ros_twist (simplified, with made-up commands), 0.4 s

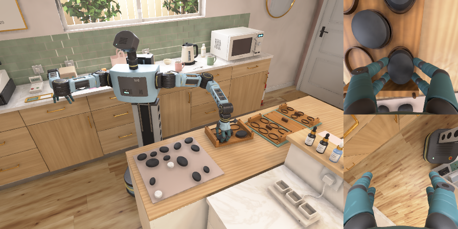R 78 -591 182, 0 0 -100, 0 100 0, 112, tips 19 -66 131, 19 66 131, -19 66 131, -19 -66 131. L 224 609 45, 0 -1 -100, 91 41 0, 45, tips 18 30 130, 19 -31 131, -19 -30 131, -19 30 131. Base. Camera 1317 476 916, -83 -15 -54, -15 99 -4

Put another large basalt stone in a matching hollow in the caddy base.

right_twist: {linear: {x: 0.000, y: 0.000, z: 0.000}, angular: {x: 0.00, y: 0.00, z: 0.00}}
right_gripper: {position: 0.112}
right_thumb: {thumb_x: 0.000, thumb_y: 0.000, thumb_z: 0.000}
right_index: {index_x: 0.000, index_y: 0.000, index_z: 0.000}
right_middle: {middle_x: 0.000, middle_y: 0.000, middle_z: 0.000}
right_ring: {ring_x: 0.000, ring_y: 0.000, ring_z: 0.000}
left_twist: {linear: {x: 0.000, y: 0.000, z: 0.000}, angular: {x: 0.00, y: 0.00, z: 0.00}}
left_gripper: {position: 0.056}
left_thumb: {thumb_x: 0.001, thumb_y: 0.052, thumb_z: 0.009}
left_index: {index_x: 0.000, index_y: -0.074, index_z: 0.018}
left_middle: {middle_x: 0.000, middle_y: -0.071, middle_z: 0.018}
left_ring: {ring_x: 0.000, ring_y: 0.073, ring_z: 0.017}
cmd_vel: {linear: {x: 0.000, y: 0.000}, angular: {z: 0.000}}
